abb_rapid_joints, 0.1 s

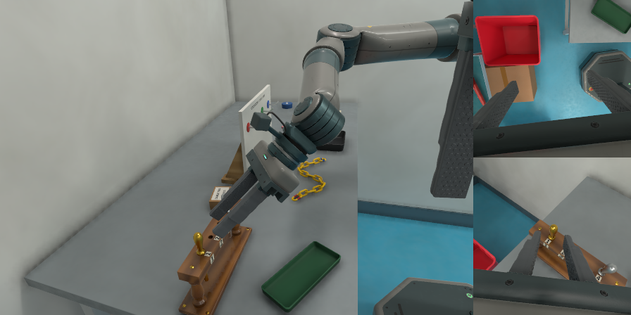R joints 94 -16 -104 73 -131 61 -97, 701 316 180, 68 30 -67, 40 -92 -1, 42. L joints 3 115 10 105 118 -95 18, 423 554 385, 0 0 -100, 0 -100 0, 128. Torso joints 696. Camera 540 725 530, 24 -86 -45, -97 -22 -9
T_ROB_R: MoveAbsJ [93.8,-15.9,-104.3,72.6,-131.2,61.0,-97.3], vmax, fine, tool0;
T_ROB_R: g_MoveTo 41.8;
T_ROB_L: MoveAbsJ [3.2,115.3,9.8,104.9,117.8,-95.2,17.8], vmax, fine, tool0;
T_ROB_L: g_MoveTo 128.0;
Set_torso [696.2];

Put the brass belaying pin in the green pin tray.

T_ROB_R: MoveAbsJ [92.8,-15.7,-105.7,73.4,-136.0,59.4,-95.1], vmax, fine, tool0;
